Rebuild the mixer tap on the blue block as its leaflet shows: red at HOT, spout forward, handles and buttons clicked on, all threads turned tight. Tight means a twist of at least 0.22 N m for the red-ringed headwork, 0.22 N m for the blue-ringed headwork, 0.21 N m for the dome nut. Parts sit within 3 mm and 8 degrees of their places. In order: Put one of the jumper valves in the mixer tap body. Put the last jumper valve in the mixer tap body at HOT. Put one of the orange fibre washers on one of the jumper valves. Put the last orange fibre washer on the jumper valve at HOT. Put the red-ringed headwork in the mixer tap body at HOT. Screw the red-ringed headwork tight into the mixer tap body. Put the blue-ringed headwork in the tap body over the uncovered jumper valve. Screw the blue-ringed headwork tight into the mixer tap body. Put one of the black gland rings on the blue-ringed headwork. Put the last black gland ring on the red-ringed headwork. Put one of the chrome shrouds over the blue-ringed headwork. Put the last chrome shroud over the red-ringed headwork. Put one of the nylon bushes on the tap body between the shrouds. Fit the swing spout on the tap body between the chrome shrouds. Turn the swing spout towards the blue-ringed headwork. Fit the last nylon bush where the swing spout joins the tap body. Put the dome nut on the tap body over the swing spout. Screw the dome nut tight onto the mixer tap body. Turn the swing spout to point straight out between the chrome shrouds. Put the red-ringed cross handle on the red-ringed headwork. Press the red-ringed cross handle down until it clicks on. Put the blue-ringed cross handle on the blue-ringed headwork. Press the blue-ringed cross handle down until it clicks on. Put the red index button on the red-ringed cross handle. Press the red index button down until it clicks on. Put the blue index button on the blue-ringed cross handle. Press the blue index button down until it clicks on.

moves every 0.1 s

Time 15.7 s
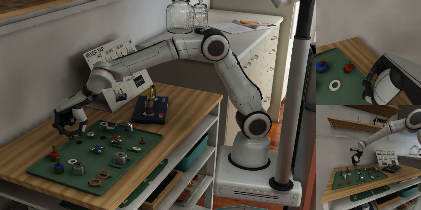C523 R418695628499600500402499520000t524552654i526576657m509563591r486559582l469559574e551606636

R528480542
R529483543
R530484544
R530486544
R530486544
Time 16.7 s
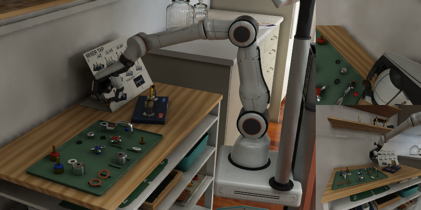C523 R448681677498600499402498519000t524552654i526576657m509563591r486559582l469559574e578595646

R531491545
R531491545
R530492545501500499500
R530493545
R530494545
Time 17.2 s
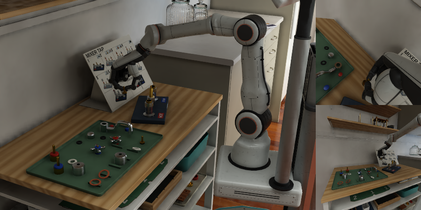C523 R464677703499600500402499519000t524552654i526576657m509563591r486559582l469559574e584595647

R530494545
R530495545
R530496545
R530497545
R530499545
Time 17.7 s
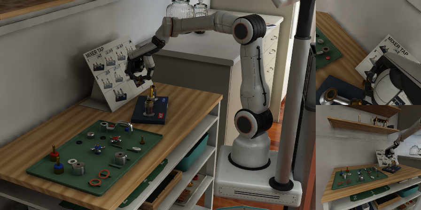C523 R479675728499600500402499519000t524552654i526576657m509563591r486559582l469559574e584595652

R531501545501499499500
R528503541
R525506537
R519511529
R512515517
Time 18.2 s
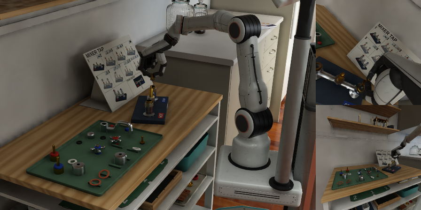C523 R492679748499600500402499518000t524552654i526576657m509563591r486559582l469559574e582597661

R506513507
R502506502
hold
hold
hold
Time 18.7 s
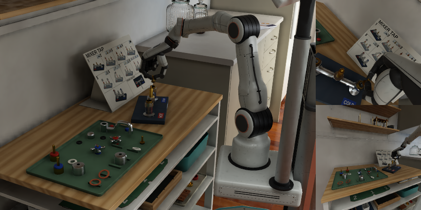C523 R493682749500600501402500518000t524552654i526576657m509563591r486559582l469559574e581598663

hold
hold
R500499498
hold
hold
hold
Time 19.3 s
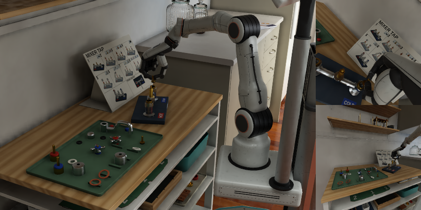C523 R492682749500600501402500518000t524552654i526576657m509563591r486559582l469559574e581598663

R500507499
R500514499
R500516499
R500512500
R500511500
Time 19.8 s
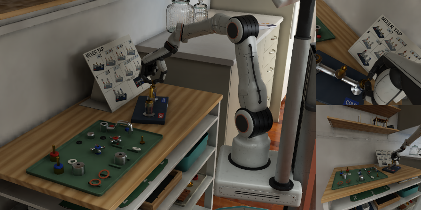C523 R492688749500600501402500518000t524553654i526576657m509563591r486559582l469559574e580598664

R501512499
R501510498
hold
hold
Rt501502499i501498499
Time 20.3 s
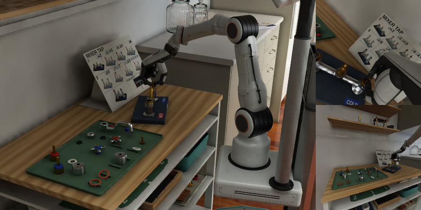C523 R492690749500600501402499518000t524552654i526576656m509563591r486559582l469559574e580598664

Rt500501500i500499500
Rt500499500i500501500
R500501499t500499500
R500497499t500498499i499502500
R501493499t500498500i499503501
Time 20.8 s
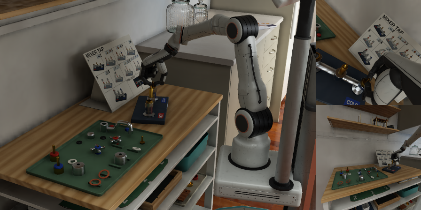C523 R492690749500600501402500518000t524550654i526578656m509563591r486559582l469559574e580598664

R501487499t500495500i499508500m500500502r500499502l500499502
R500486499t500491500i498513500m500500503r500498506l500500504
R500490499t500493500m500499510r500499505l500500505
Rt500497501m499499510r500500505l500500504
Rm499500508r500501505
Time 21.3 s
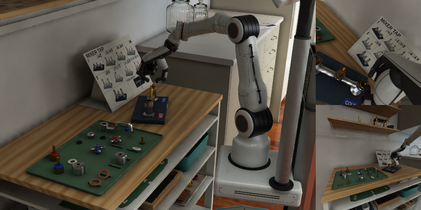C523 R492685749500600501402500518013t524542654i524591656m509562602r486558588l469558580e581598663

Rr500500503l500500502
R501498499m500500503r500500503l500500502
R500490498500501500500r500499502
R500482493500502501500r500499502l501499501
R499480479500505500500r500499502l501499501
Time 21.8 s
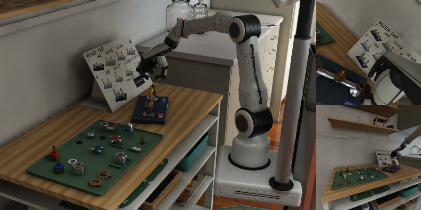C523 R492681747499600500402499521012t524543655i524592656m509561605r486557593l469557582e582597661

R497484464500509500500r500500501l501499501
R495489454500511500500l501499501
R496494449500512500500l501499501
R495498448500513500500l501499501
R495500450500513500500l500499501
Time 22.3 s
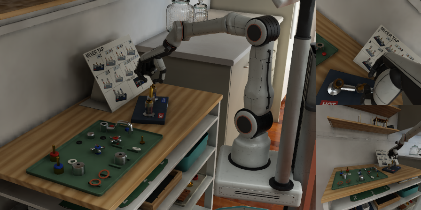C523 R490677721499600501409498542012t524543655i524592656m509561605r486557594l470556584e594594642

R495502452499513499500
R496503453499513499500l500500501
R496504454499513500500
R496505454499513500500
R495506454499513500500
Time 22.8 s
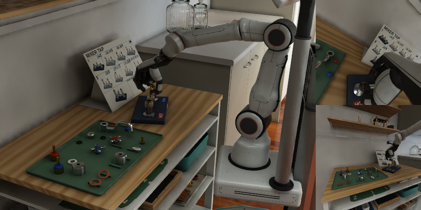C523 R489679695499600501422499563012t524543655i524592656m509561605r486557594l469556585e608595633

R495508453499513499500
R495509453499514499500
R495509453499514500500
R495511452499514500500
R495513452498514499500
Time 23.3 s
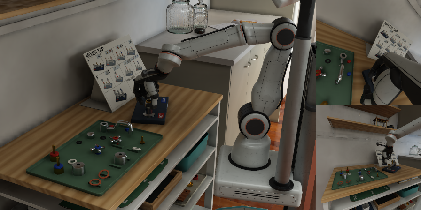C523 R487684669498600501441498581012t524543655i524592656m509561605r486557594l469556585e612595639

R495515452498513499500
R495517454499512499500
R496520457498512499500
R497522464498510499500
R498522476498507499500
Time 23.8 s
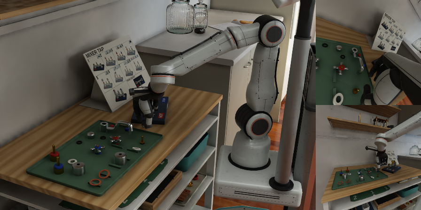C523 R485694646498600501460498591012t524543655i524592656m509561605r486557594l469556585e599594642

R499522487498504499500
R500516496
R501508499
hold
hold
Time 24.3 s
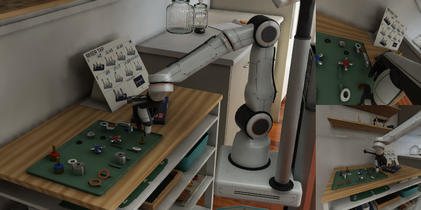C523 R485700644499600500462500592012t524543655i524592656m509561605r486557594l469556585e594594641

R500499501
hold
hold
R501500502
hold
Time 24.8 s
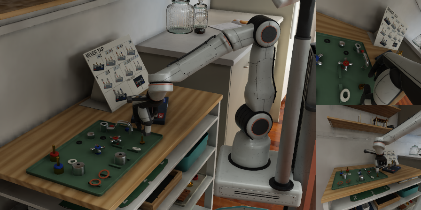C523 R485700644499600499462500592012t524543655i524592656m509561605r486557594l469556585e594594641

hold
R500499501
hold
R500501501
R502511500
R503520500
R502520500
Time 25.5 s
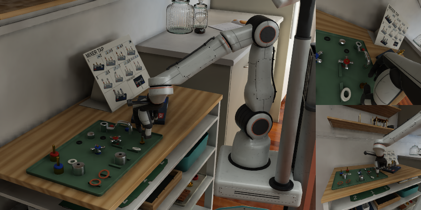C523 R485705644499600499462500592012t524543655i524592656m509561605r486557594l469556585e592594640

R501514500
R501507500
R501502500
hold
hold
Rt500503500i500497500
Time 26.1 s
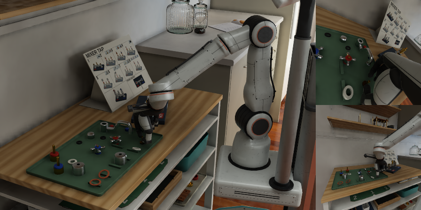C523 R485709644499600499462500592012t524543655i524592656m509561605r486557594l469556585e591594640

Rt500505500i500495500
hold
Ri500495500
Rt500502500i500495500
Rt500502500i500495500
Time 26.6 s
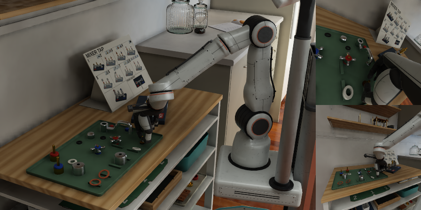C523 R485709644499600499462500592004t524548655i525585657m509561605r486557594l469556585e591594640

Rt500503500i500495500
Rt500503500i501495500
Rt500504500i501494500
Rt500504500i501494500
Rt500504500i500494500
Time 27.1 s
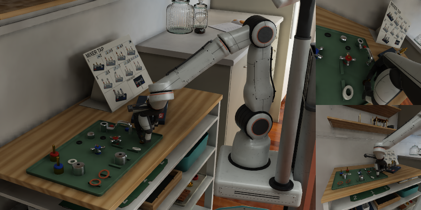C523 R485709644499600499462500592000t524552655i526578658m509561605r486557594l469556585e591594640

Rt500500499i500498499
Rt501502498i501497497m500500497r500500497l501500497
Rt501503497m500500495r500500496l501501496
R500499501t501505498i501495498r500500496
R500495501m500500495r500500496l501501496
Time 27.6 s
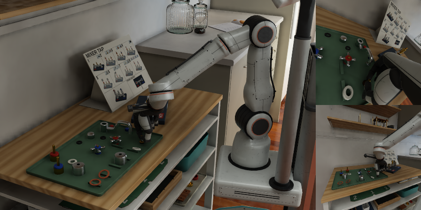C523 R485708644499600499462500592000t524553654i527577657m509562600r486557590l470557581e591594640

R500491501m500500496r500500496
R501488500i500496498m500500496r500501496l500501497
R501488500m500500496r500501496l500501497
hold
R500498501m500501497r500501497l500501497
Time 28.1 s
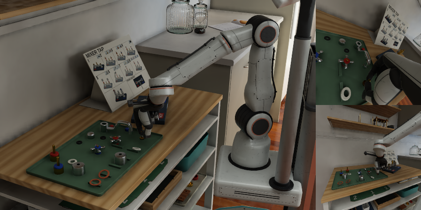C523 R485704644499600499462500592000t524552655i526577657m509562594r486558584l470558576e593594640

R500499501
Rm500501498r499502498
R501498501
R501490503
R501480508
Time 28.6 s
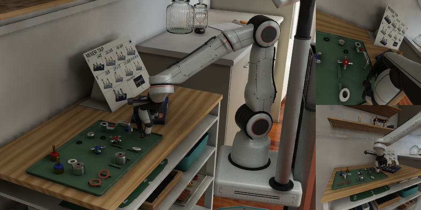C523 R485701645499600499462500592000t524552655i526577657m509563592r486560582l469559574e594594641

R502472518
R504469528
R504469536
R505470542
R505474545
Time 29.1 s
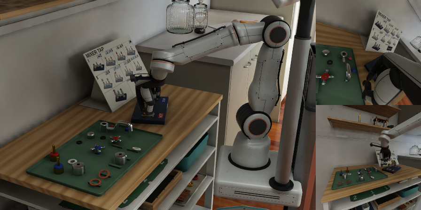C523 R487685663499600499461501592000t524552655i526577657m509563592r486560582l469559574e604594642

R505477546501500500500
R506480547
R506483548502499500500
R506487550
R506492549
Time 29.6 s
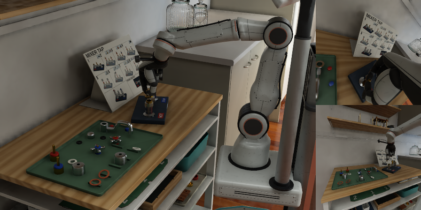C523 R489675690499600499460501592000t524552655i526577657m509563592r486560582l469559574e607595638

R505499545
R504507537
R502514523
R501517511
R500512503
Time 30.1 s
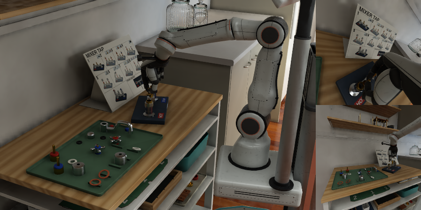C523 R490681704499600500460500592000t524552655i526577657m509563592r486560582l469559574e602594638

R500505501
hold
hold
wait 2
R501500499
hold
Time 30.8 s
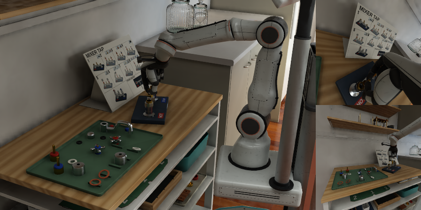C523 R490681704499600500460499592000t524552655i526577657m509563592r486560582l469559574e602594638

hold
hold
R500507500
R500514499
R500516499
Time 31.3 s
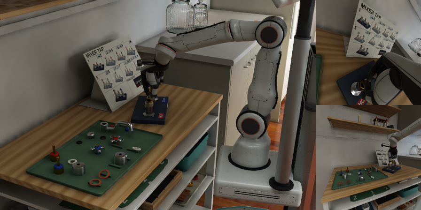C523 R490685703499600500460499592000t524552655i526577657m509563592r486560582l469559574e601594638

R501512500
R501511500
R501511500
R500507500
Rt500503499i501496498
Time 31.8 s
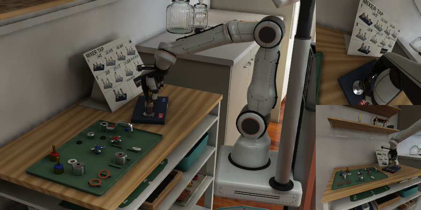C523 R490690703499600500460499592000t524552655i526577656m509563592r486560582l469559574e600594639

hold
hold
Rt500502499i500498499
Rt501500500i499500500
Rt500499500i499501500
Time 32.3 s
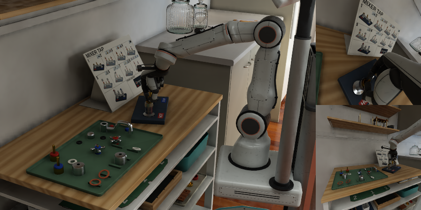C523 R490690703499600500460499592000t524551655i526577656m509563592r486560582l469559574e600594639

Rt500499500i500502500
R501497500t500498500i500503500
R501493500t500497500i499504501
R500487500t500492500i498511500m500498504r500498503l500499502
R500486500t500492500i498511500m500497506r501496505
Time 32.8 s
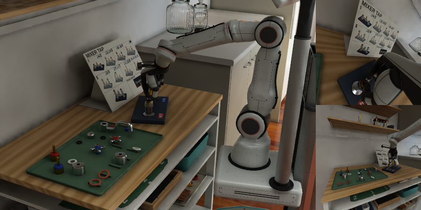C523 R490686703499600501460499592007t524545655i525586656m509562594r486558583l469558575e601594638

R500491500t500495500i499508500m500499510r500498509l501497505
R501497500m500501509l501499504
Rr500501505
Rr500500503l500500502
R500498500t501499500i500502500m500500502l500500502
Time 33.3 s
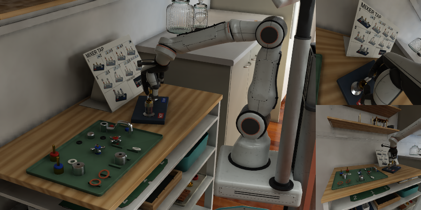C523 R490685703499600500460499592013t524542655i525591657m509562604r486557593l469556581e602594638

R499490498t500493500i499507500r500500502l500500502
R497482492t499491500i499509500l500500502
R493482479l501500502
R489487465
R485491456500501499500l501499502
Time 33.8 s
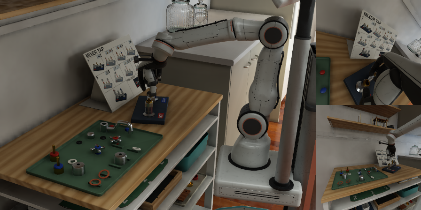C523 R487678692499600501461499592026t523533655i523600657m509561605r486557594l470556583e604594638

R484495452
R483499451
R483501451499500500500
R484502452498501500500
R484503451
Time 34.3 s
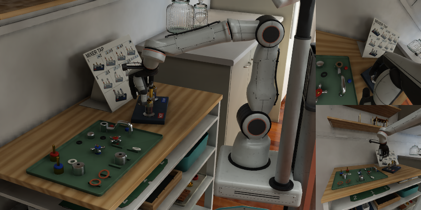C523 R478677665499600501463498593027t523533655i523600657m509561605r486557594l470555585e599594641

R484504451
R483505451499500500500
R483506451499501500500
R484506451
R484506452
